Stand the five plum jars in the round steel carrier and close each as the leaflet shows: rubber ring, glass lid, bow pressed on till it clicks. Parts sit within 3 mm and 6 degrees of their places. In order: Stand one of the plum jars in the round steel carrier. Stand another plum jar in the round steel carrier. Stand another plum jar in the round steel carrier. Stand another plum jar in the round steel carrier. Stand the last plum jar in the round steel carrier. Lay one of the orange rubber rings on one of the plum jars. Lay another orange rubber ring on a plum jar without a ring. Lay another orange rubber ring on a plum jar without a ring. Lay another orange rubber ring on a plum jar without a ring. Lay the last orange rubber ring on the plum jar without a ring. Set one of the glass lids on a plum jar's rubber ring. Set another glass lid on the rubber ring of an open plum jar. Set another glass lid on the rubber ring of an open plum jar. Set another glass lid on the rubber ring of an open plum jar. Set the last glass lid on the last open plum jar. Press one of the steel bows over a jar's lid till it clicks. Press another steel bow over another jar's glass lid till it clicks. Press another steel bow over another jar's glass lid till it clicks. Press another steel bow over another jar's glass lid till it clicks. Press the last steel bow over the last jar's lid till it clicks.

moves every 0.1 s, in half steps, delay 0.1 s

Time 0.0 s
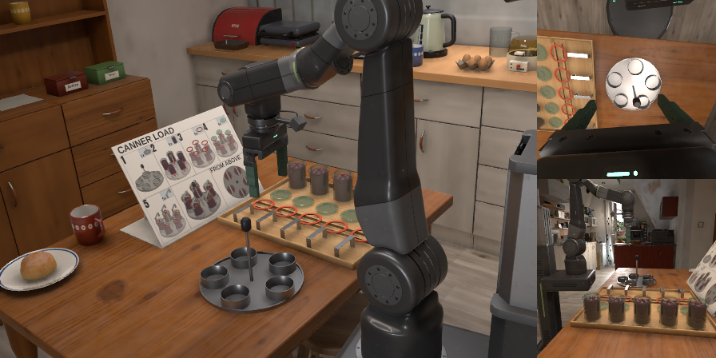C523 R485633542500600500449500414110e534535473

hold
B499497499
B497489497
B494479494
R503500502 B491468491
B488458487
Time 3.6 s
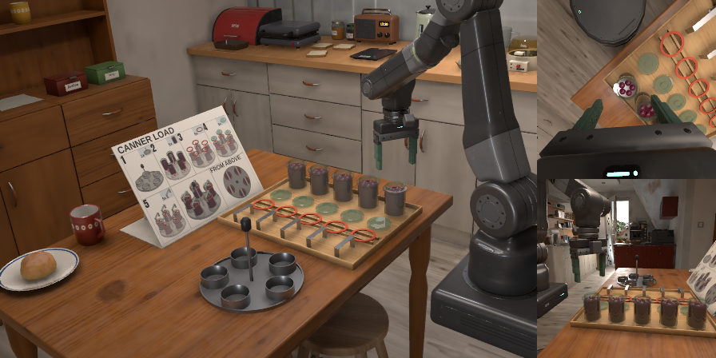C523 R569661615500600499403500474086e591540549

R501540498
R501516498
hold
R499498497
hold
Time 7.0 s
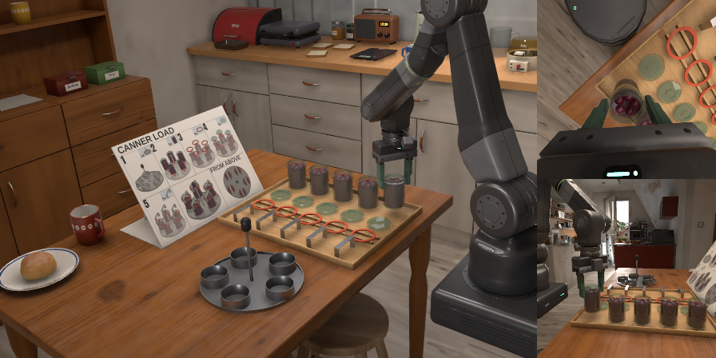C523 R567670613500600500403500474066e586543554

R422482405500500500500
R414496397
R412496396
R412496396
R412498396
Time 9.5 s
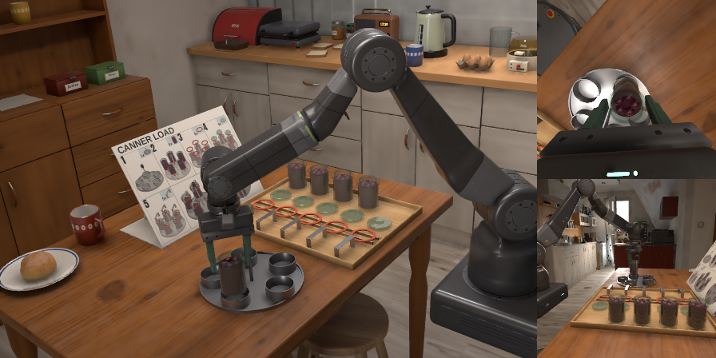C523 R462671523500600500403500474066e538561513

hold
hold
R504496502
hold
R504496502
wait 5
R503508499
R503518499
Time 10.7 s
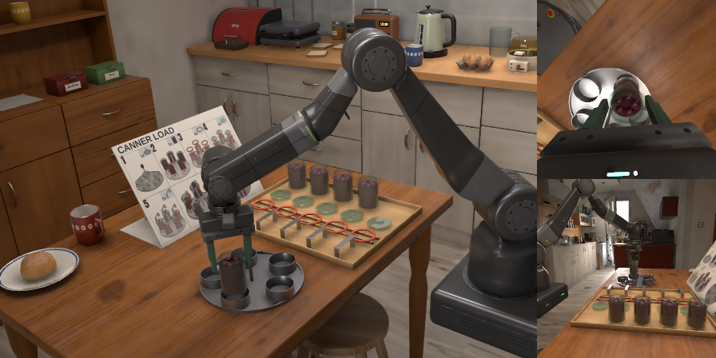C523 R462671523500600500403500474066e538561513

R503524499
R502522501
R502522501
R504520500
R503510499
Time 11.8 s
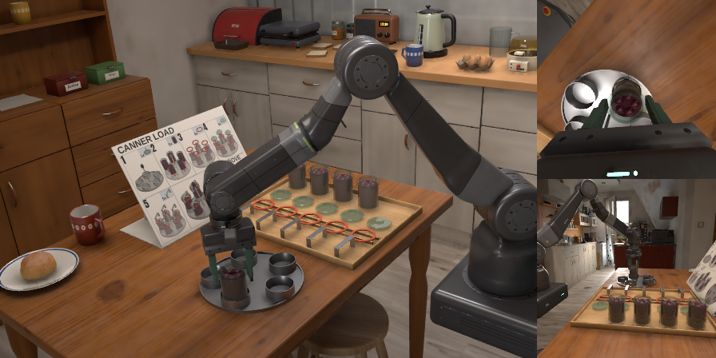C523 R462680523500600500403500474075e535564513

hold
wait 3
R504470502
R509442504
R528418515
R554416530500496500500
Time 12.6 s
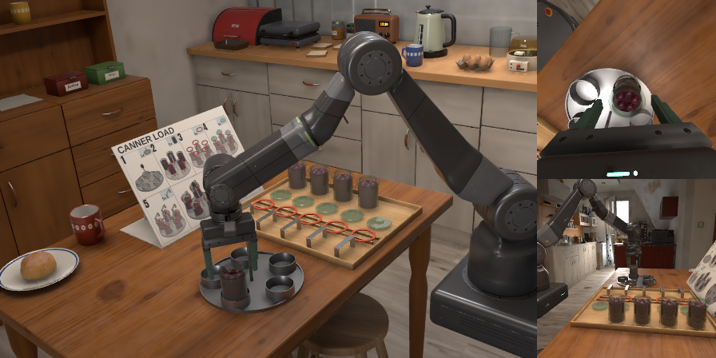C523 R463674523500600500403500474087e538561514

R584438548500492500500
R603468558500490500500
R611488566501488498500
R610496572501486498500
R604500581500484500500
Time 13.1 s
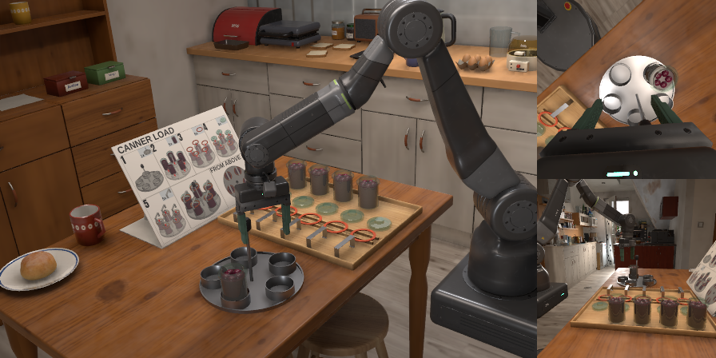C523 R484661536500600500406500467087e557547520

R599500587500482500500
R592500595501480498500
R584500602501480498500
R575500607502480501500
R572500610502480501500
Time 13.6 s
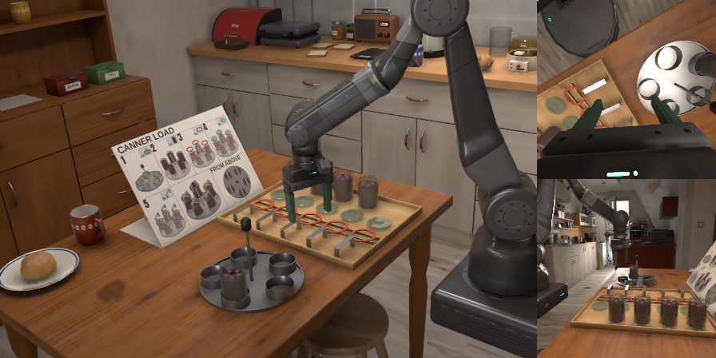C523 R510661560500600499412499452087e571541529

R571500612503480499500
R568500613501480498500
R568500613501480498500
R568500613503480499500
R570500614503482499500
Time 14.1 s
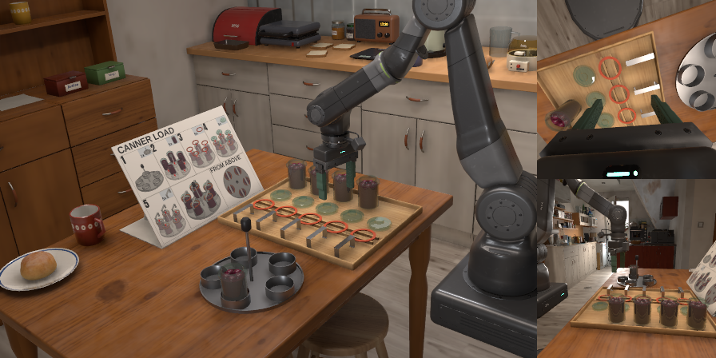C523 R528661589500600499423499436087e577541540

R568498613503482499500
R568500613501484498500
R565502610501486498500
R559510596503490499500
R546518575503494499500
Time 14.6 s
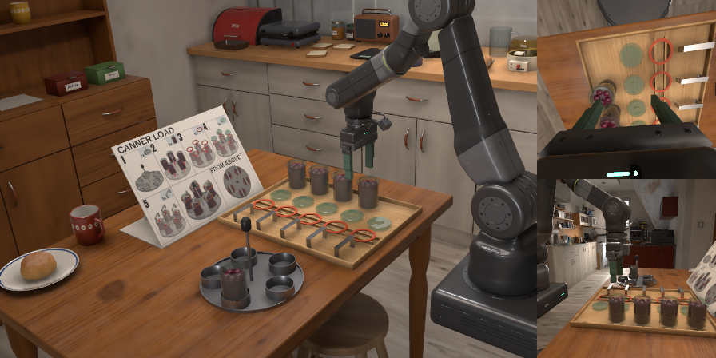C523 R546662619500600499434499425087e579545555

R527526543
R510530517
R503520503
hold
hold
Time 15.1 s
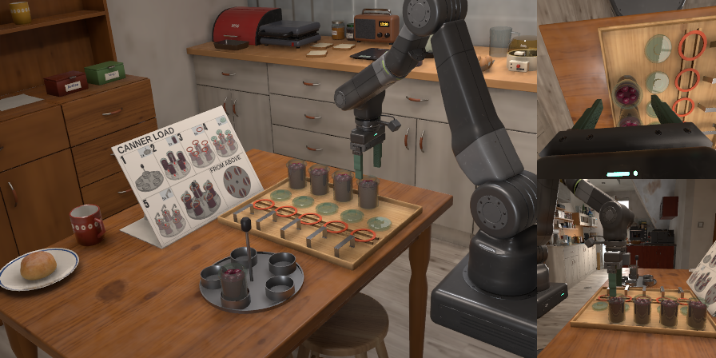C523 R553668629500600500436500423087e578549564

hold
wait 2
R499500497
R497500497
hold
hold
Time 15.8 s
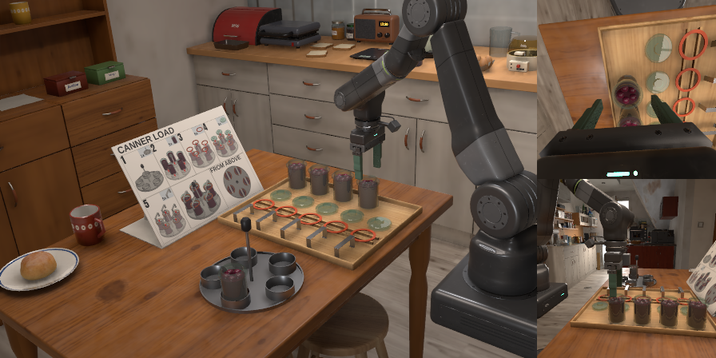C523 R553668629500600500436500423087e578549564

hold
R502514496
R502532496
R500540496
R499536497
R501528498
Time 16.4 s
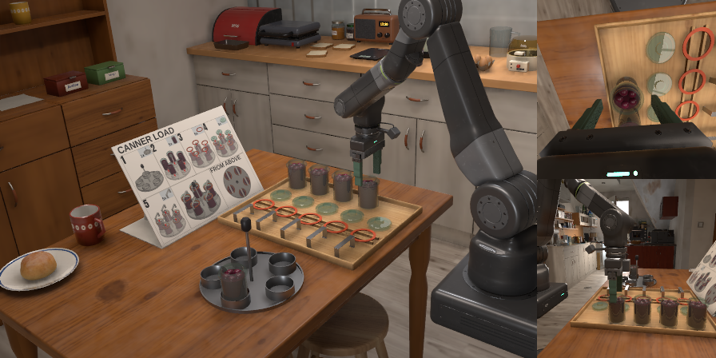C523 R552674629500600500436500423087e576551567

R501518498500500500460
R501508498499500502460
R501504498499500502460
hold
hold
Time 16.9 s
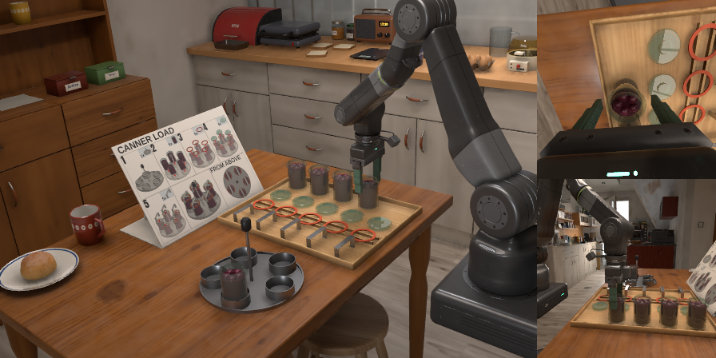C523 R552678629500600500436499423087e574553569

hold
hold
R501498498501500498460
R501498498500500500490
R501498498500500500490
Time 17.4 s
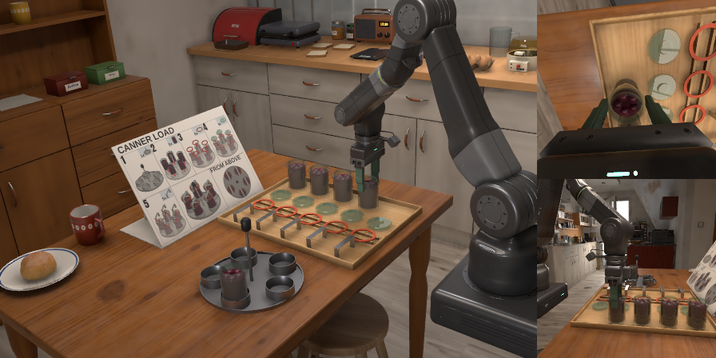C523 R552678629500600500436500423066e574553569

R501498498502500501490
hold
hold
R497474497
R491450490500500500500
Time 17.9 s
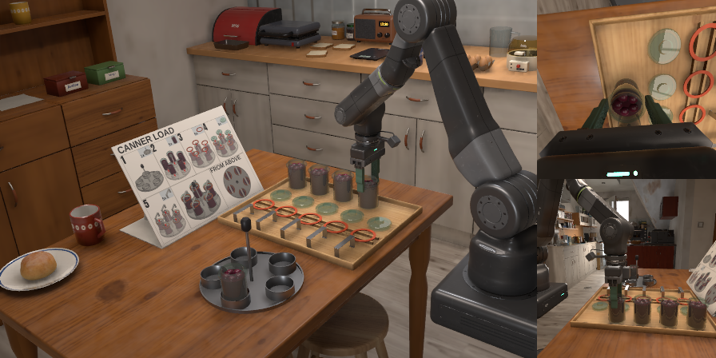C523 R552678629500600500436500423066e574553569

R469442471
R443452451
R417470431
R403484418
R394492412
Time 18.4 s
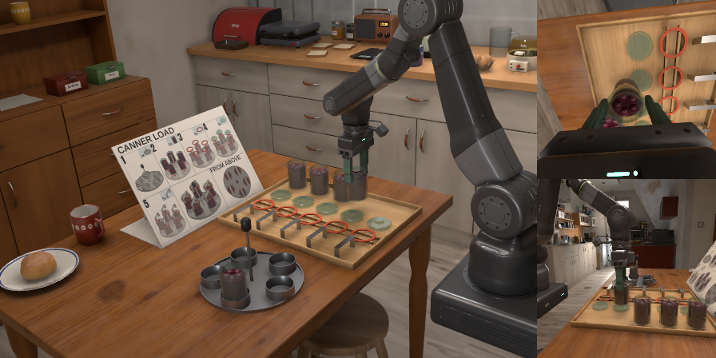C523 R541667620500600500436500423066e574548558

R394492412
R394494412
R394494412
R392494413
R394492414
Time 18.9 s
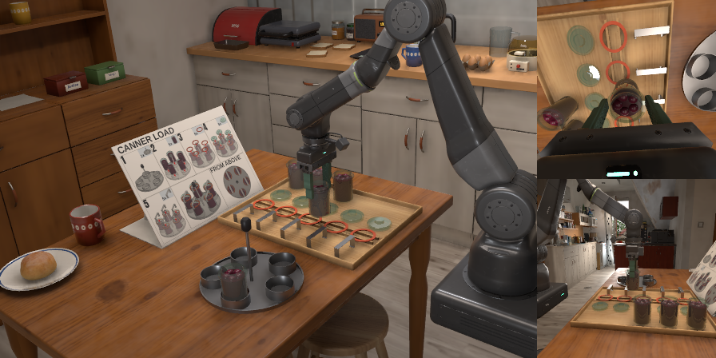C523 R512666597500600500436500423066e563548547

R394492414
R394494414
R392494413
R394494414
R394492414
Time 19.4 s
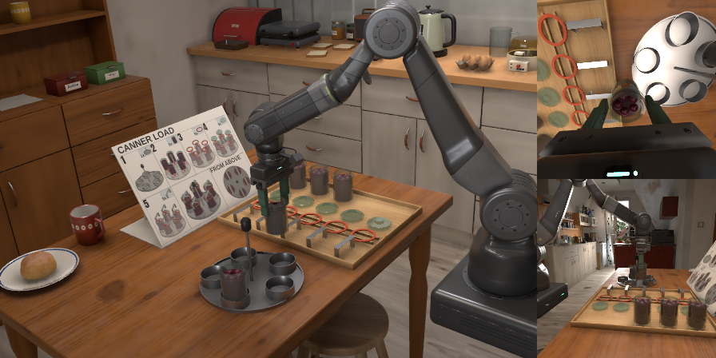C523 R484665574500600500436500423066e550553537

R394492414
R397494416
R404496421
R423508438
R445522456
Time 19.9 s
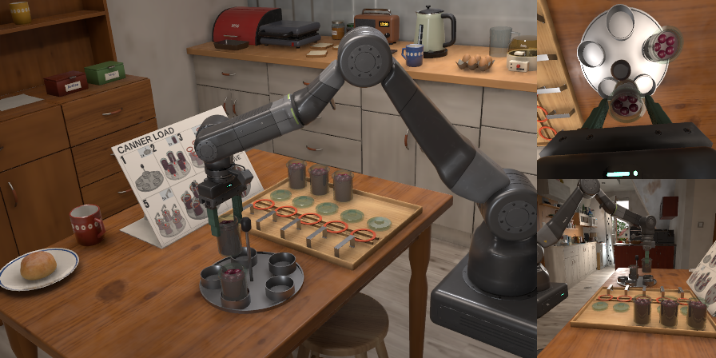C523 R456664551501600500436500423066e535564527

R471530476
R491528492
R500516500
hold
hold
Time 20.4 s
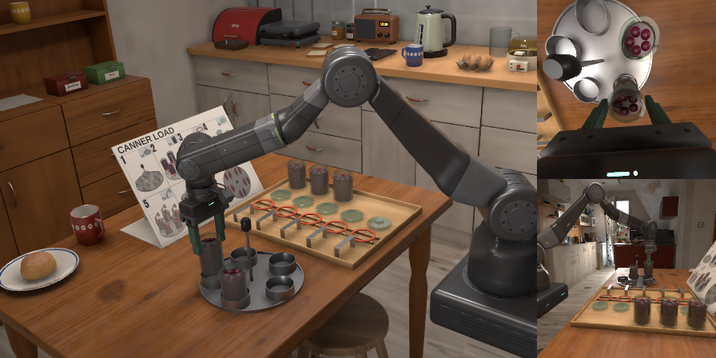C523 R448671544500600500436500423066e528571524

hold
hold
hold
R504496502
R505496502
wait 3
R503508499
R503520499
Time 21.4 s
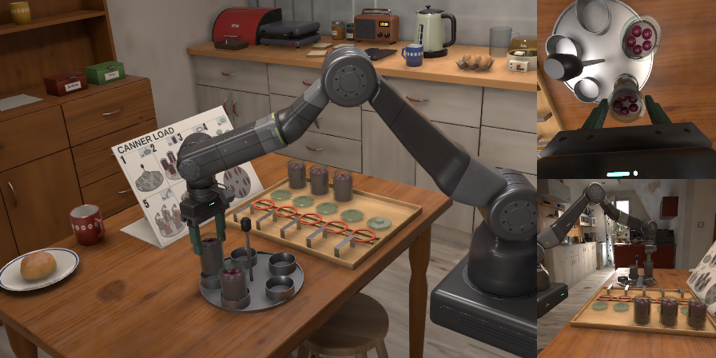C523 R448671545500600500436500423066e528570524

R503526499
R502522501
R502520501
R504518502
R504512500
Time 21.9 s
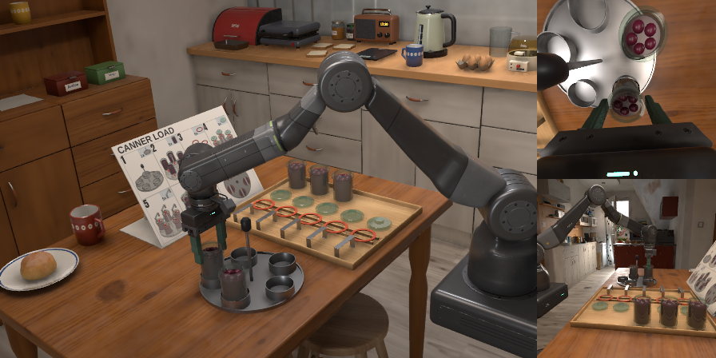C523 R448677545500600500436500423066e526573524

hold
hold
R502500501500500500521
hold
hold
hold
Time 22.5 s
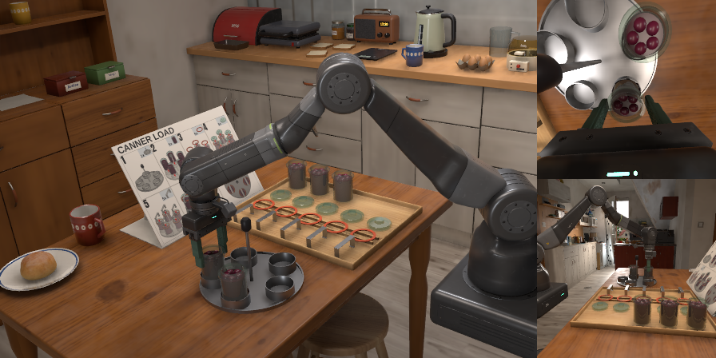C523 R448679545500600500436500423066e526574524

hold
R503496499
hold
hold
hold
R504470502
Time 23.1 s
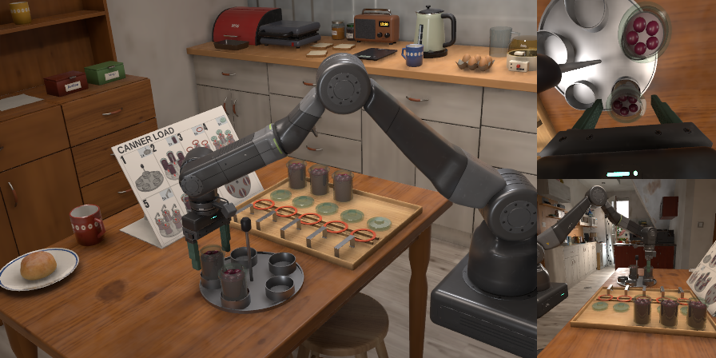C523 R448679545500600500436500423087e526574524

R508440506
R526416526
R544414548
R568438574
R583470589
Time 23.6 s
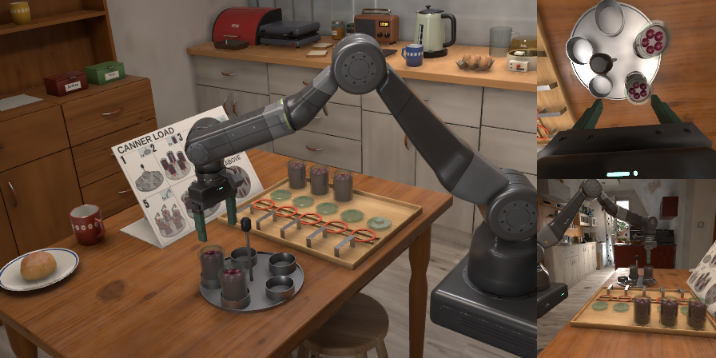C523 R454662552499600500436499423087e533565527

R590492598
R590498598
R590498598
R590498598
R592500599
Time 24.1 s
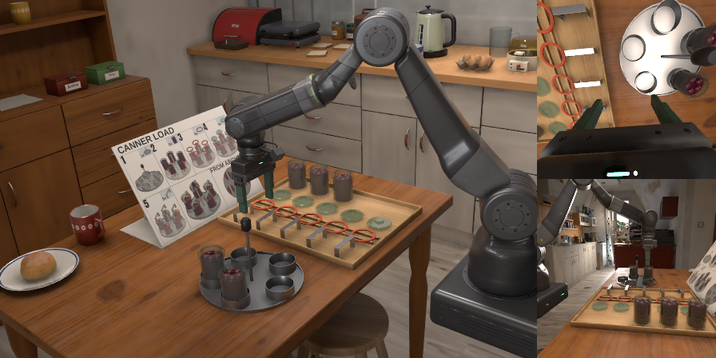C523 R478661578499600499436499423087e547556538

R592500599
R590498598
R590498598
R590500598
R590500598
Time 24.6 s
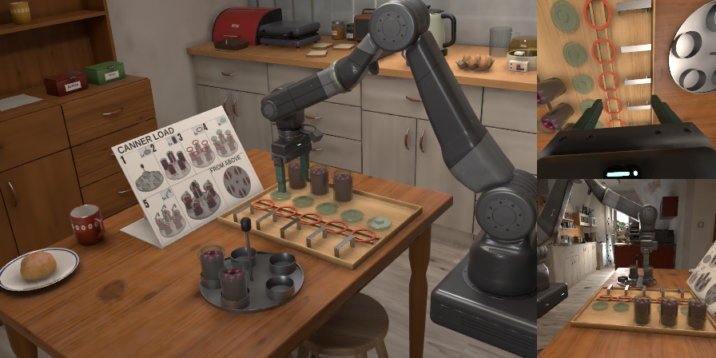C523 R502661605499600499436499423087e557552550

R590500598
R590500598
R590500598
R587500595
R576508581
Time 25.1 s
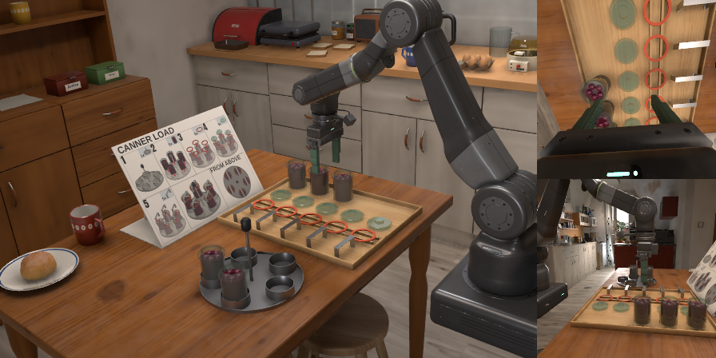C523 R526661631499600499436499423087e566553563

R560516563
R536526538
R515530515
R504520502
hold
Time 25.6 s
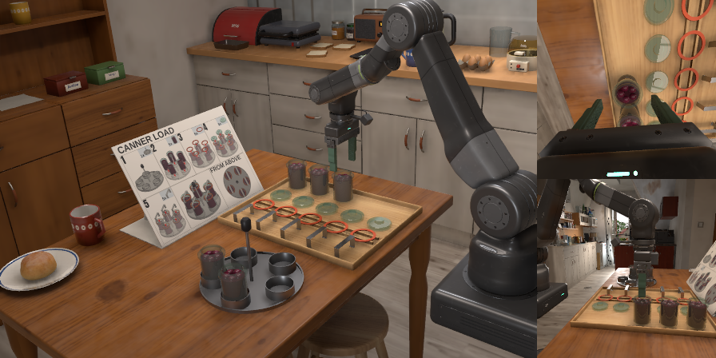C523 R537668643500600499436499423087e569557573

R499498497
hold
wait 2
R499498497
R498498495
hold
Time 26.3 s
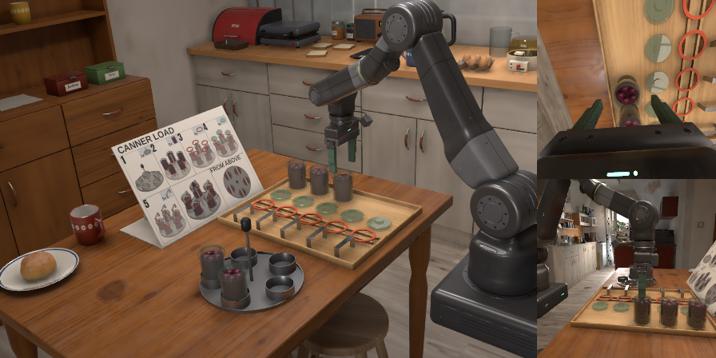C523 R536668643500600500436500423087e569558573

hold
hold
R501516498
R501532498
R500540496
R500538496
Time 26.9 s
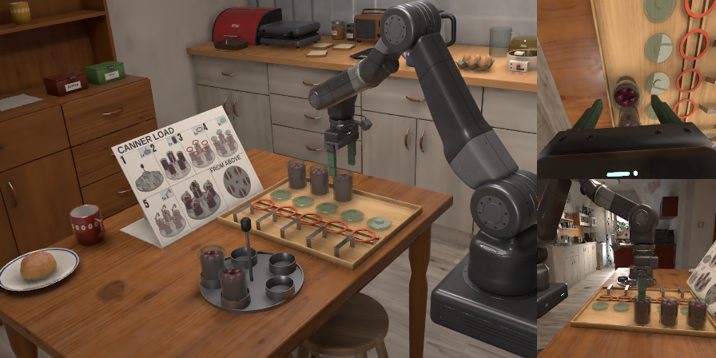C523 R536671643500600500436500423087e568559574

R502530496
R501518498500500500460
R501508498500500500460
R501504498500500500460
hold
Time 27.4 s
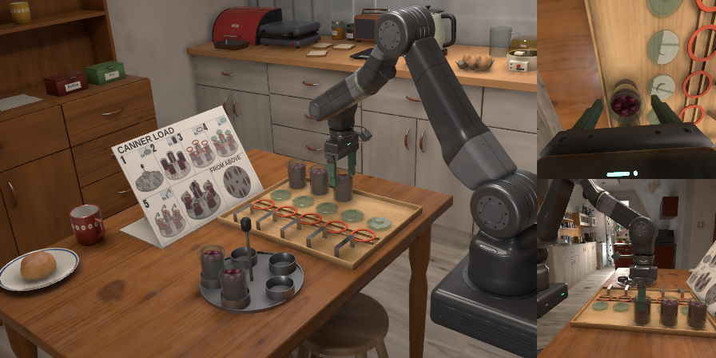C523 R536678642500600500436500423087e566561577

hold
R501498498500500500460
R499498497500500500490
R499498497500500500490
R501498498500500500490
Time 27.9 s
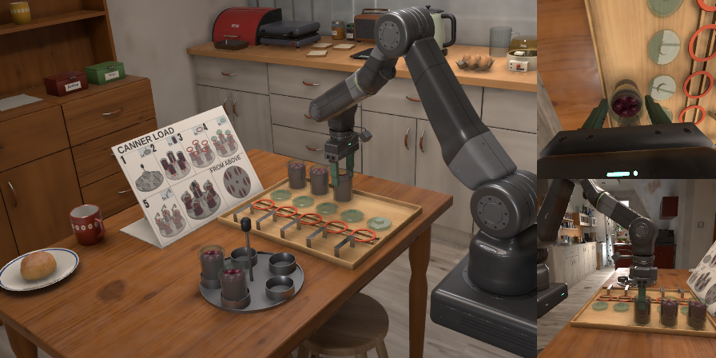C523 R536679642500600500436500423066e565562577

R501498498
hold
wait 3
R500474496
R497452488
R487442466
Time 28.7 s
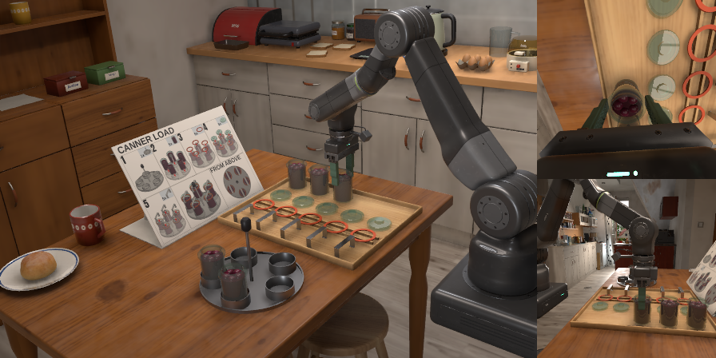C523 R536677642500600499436500424066e566561576

R476450441
R462466411
R454482390
R450492380
R450494380
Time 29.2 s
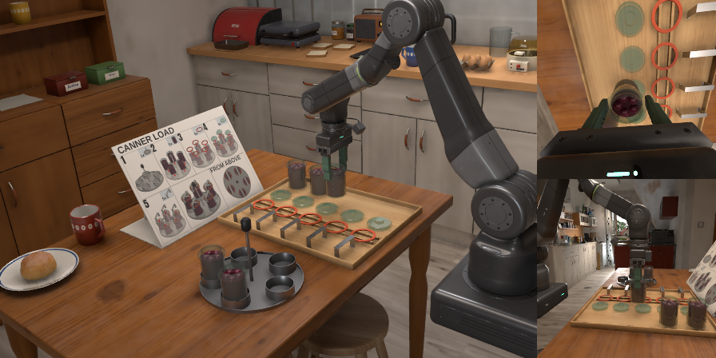C523 R528667624500600500436500424066e567552562

R450492380
R449492382
R449492382
R450494380
R450494380
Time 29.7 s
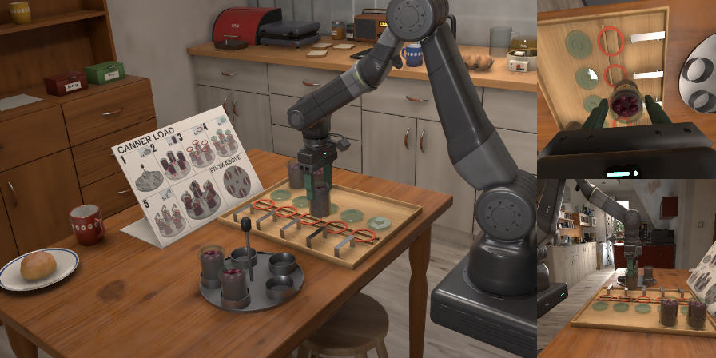C523 R514666593501600500436500424066e565547545

R449492382
R449492382
R450492380
R450492380
R449492382
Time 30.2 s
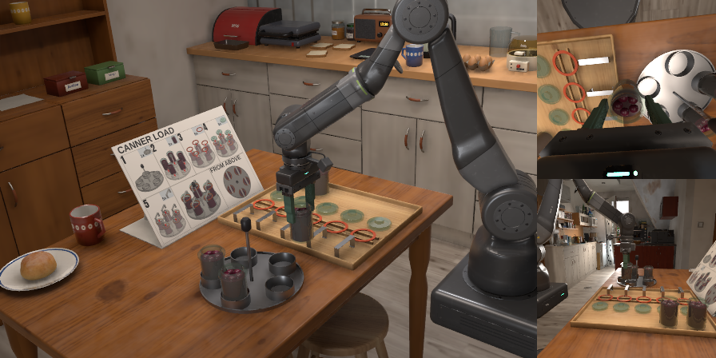C523 R501665561501600500436500424066e563545530

R451494387
R456496396
R466510418
R475526443
R487532470
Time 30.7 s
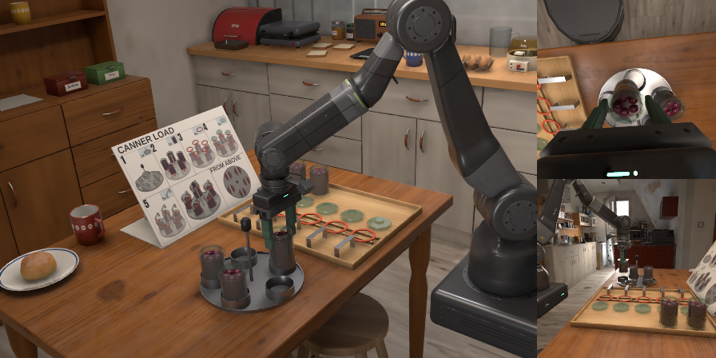C523 R489665533500600500436500423066e558547518

R496528489
R501514498
hold
hold
hold
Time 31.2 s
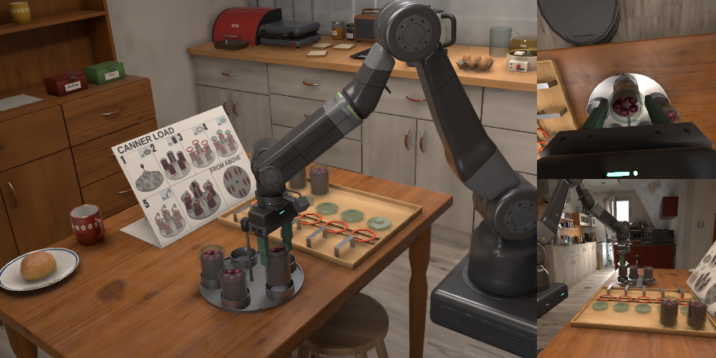C523 R487671529500600500436500424066e554549516

hold
R503496503
hold
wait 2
R504508502
R504520502
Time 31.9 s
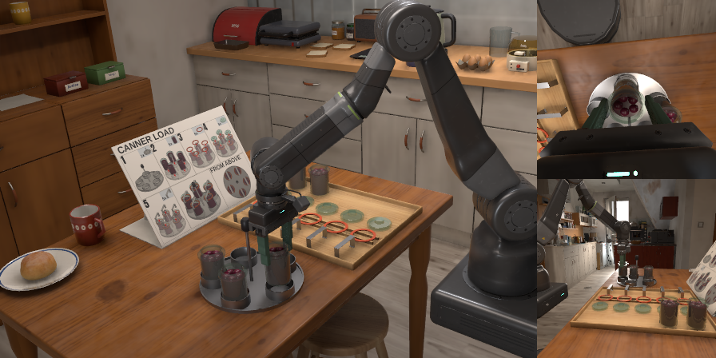C523 R487671529500600500436500423066e554549517

R503526499
R503524499
R504522502
R504520502
R502510501
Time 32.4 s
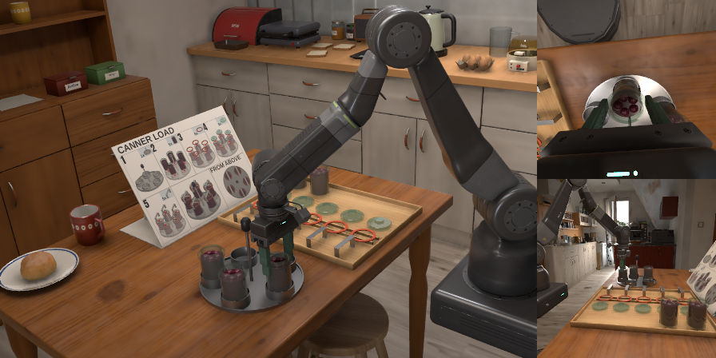C523 R487678529500600499436500423066e550552516

R502502501502500501500
hold
hold
R502498501500500500521
hold
hold
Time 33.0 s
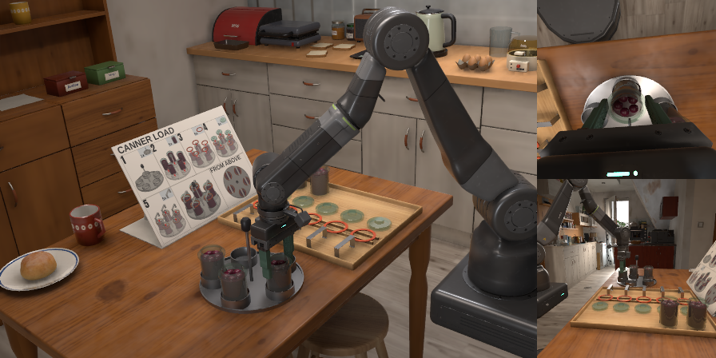C523 R487679529500600500436500423066e549553516

hold
hold
hold
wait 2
R504470502
R505440509
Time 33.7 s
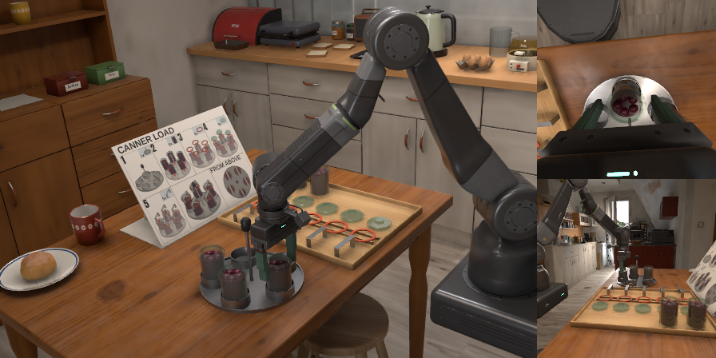C523 R487679529500600500436500423087e549553516

R510418533
R517416562
R526440595
R532470617
R533492628
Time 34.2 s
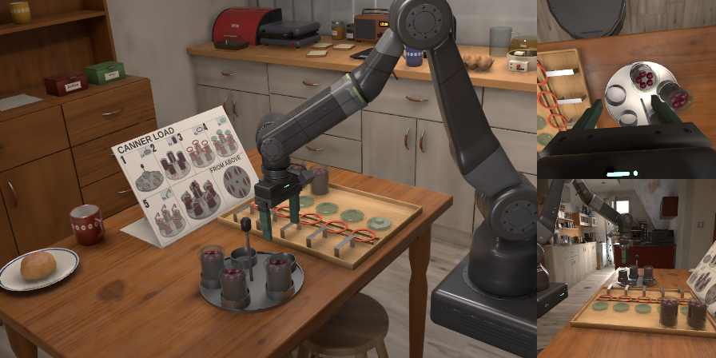C523 R491661545500600500436500424087e560546522

R534498631
R535502629
R535502629
R534502631
R534500631
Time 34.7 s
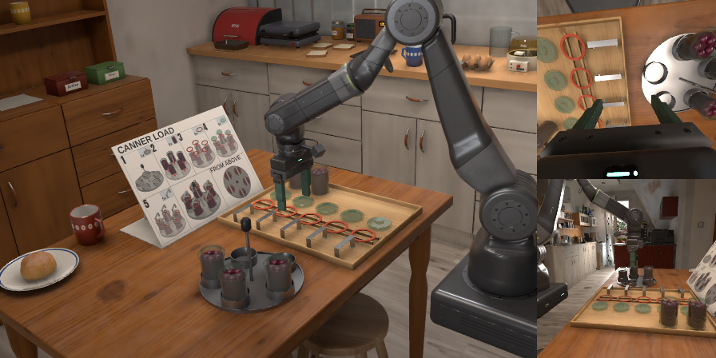C523 R500661579500600499436499423087e562547536

R535500629
R535500629
R535502629
R533500628
R534500626
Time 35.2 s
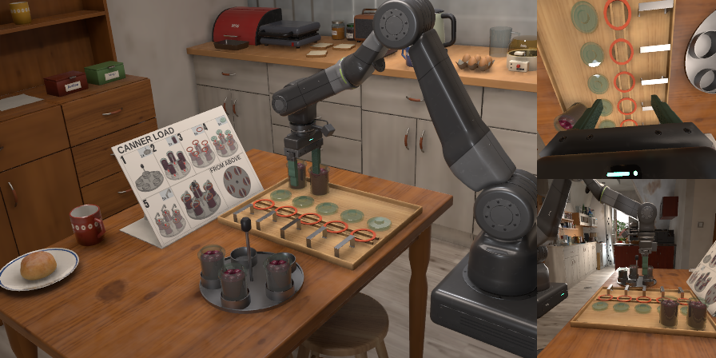C523 R509661614500600499436499423087e561552554

R533500628
R533500628
R533502624
R530510607
R525518583
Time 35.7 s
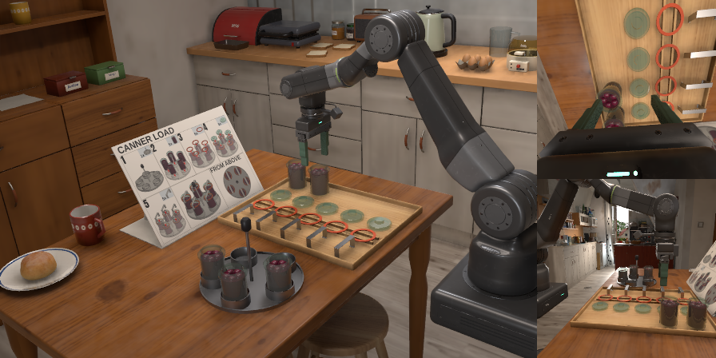C523 R517662648500600499436499423087e560563574

R514526548
R505530519
R501520503
hold
hold
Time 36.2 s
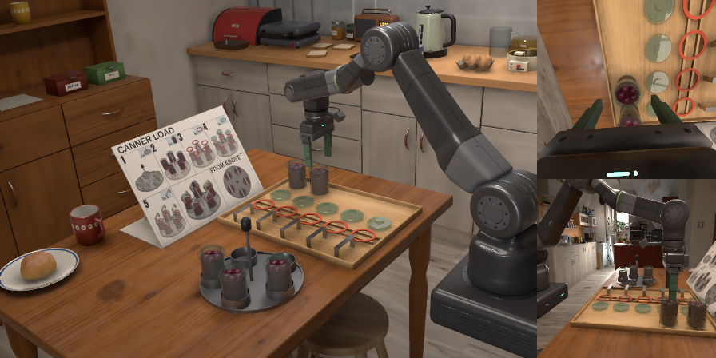C523 R520668657500600500436500423087e559570583

hold
hold
hold
R499498497
R498498495
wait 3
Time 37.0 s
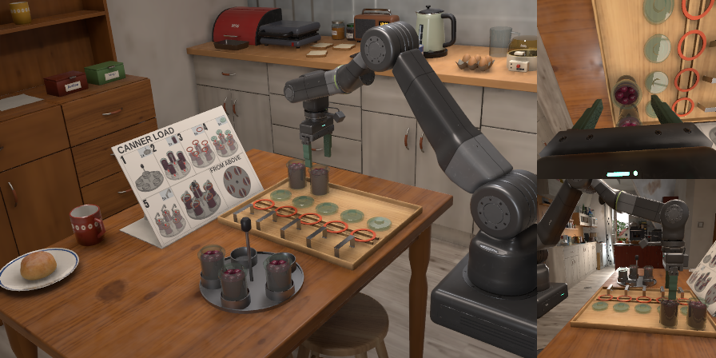C523 R519668657500600500436500424087e559570582

R501516498
R501532498
R500540496
R500538496
R500528496
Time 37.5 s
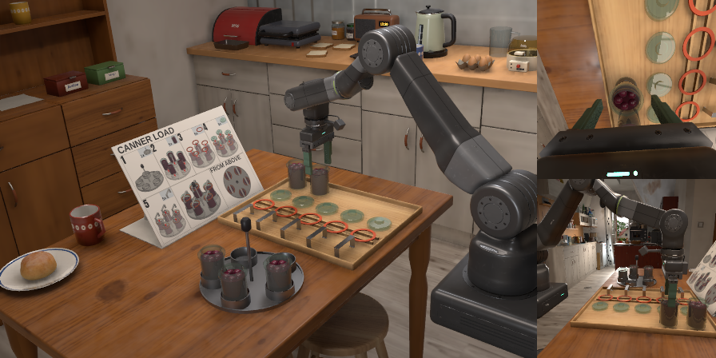C523 R519675656500600500436500424087e557572584

R501518498500500500460
R501508498500500500460
R501504498500500500460
hold
R501498498500500500460
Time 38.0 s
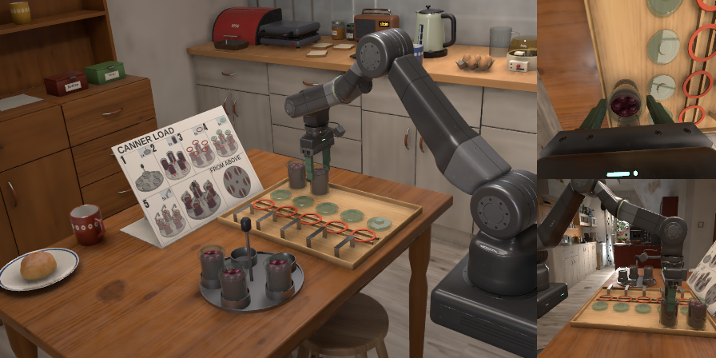C523 R519679656500600500436500424066e556574585

R501498498500500500490
R501498498500500500490
R501498498502500501490
hold
hold
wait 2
